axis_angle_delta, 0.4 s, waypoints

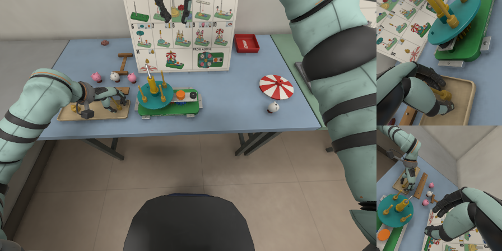R 575 38 286, 0 1 -100, 27 96 0, 26, tips 13 20 105, 20 59 106, 6 59 106. L 513 276 21, 0 0 -100, -87 50 0, 29, tips 13 -19 105, 20 -60 105, 5 -60 105. Base. Head 1 46. Camera 213 3 440, 47 1 -88, 2 -100 0

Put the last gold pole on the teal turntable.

right position: 0.0 0.0 0.0; gripper: 2.7; thumb: 0.0 -0.1 0.0; index: 0.0 0.0 0.0; middle: 0.0 0.0 0.0
left position: 0.0 0.0 0.1; rotation: 0.73 -0.68 -0.07 0.1; gripper: 1.8; thumb: 0.0 -0.6 0.0; index: 0.0 0.4 0.0; middle: 0.0 0.6 0.0
base: 0.0 0.0 0.0
